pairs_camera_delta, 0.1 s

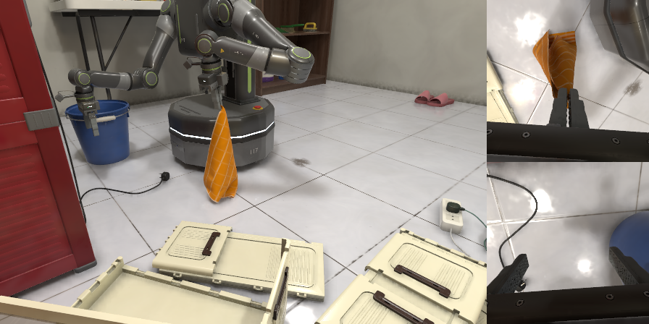R -626 -136 1266, 1 90 43, -61 -33 72, 110. L -87 -198 1067, 12 83 54, 47 -53 71, 3. Camera 634, -1 -91 -42

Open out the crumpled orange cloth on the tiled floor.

R: position x=+0 y=+0 z=+0 | L: position x=+45 y=+24 z=+12 rotation rx=-2.8 ry=+2.5 rz=-4.6 grip=+2
